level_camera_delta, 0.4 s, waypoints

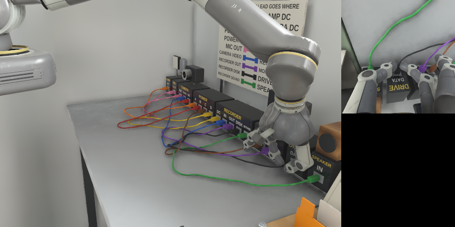R 280 361 645, 17 94 29, -49 -17 85, 5, tips 0 -15 175, 30 101 173, 0 14 177, -30 103 173. Base. Camera 1267, 0 34 94, 100 0 0

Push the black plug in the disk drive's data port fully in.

R502500503500500499495t500507497i500494503m500489497r500505496 B500500500
